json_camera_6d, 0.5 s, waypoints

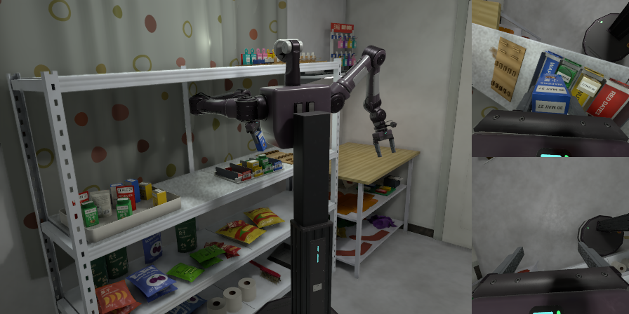R 825 -23 1921, 23 97 1, -84 21 -49, 110. L 133 -107 2055, 34 81 47, -46 58 -67, 54. Base. Camera 633, -5 -97 -26
{"right": {"position": [0.825, -0.023, 1.921], "rotation": [0.483, -0.103, -0.870, -0.844, 0.210, -0.493], "gripper": 0.110}, "left": {"position": [0.133, -0.107, 2.055], "rotation": [0.817, -0.007, -0.576, -0.465, 0.583, -0.667], "gripper": 0.054}, "base": [0.000, 0.000, 0.000]}

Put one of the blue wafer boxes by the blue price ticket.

{"right": {"position": [0.825, -0.023, 1.921], "rotation": [0.483, -0.102, -0.870, -0.844, 0.209, -0.493], "gripper": 0.110}, "left": {"position": [0.206, -0.089, 2.086], "rotation": [0.650, 0.167, -0.741, -0.709, 0.483, -0.514], "gripper": 0.053}, "base": [0.000, 0.000, 0.000]}
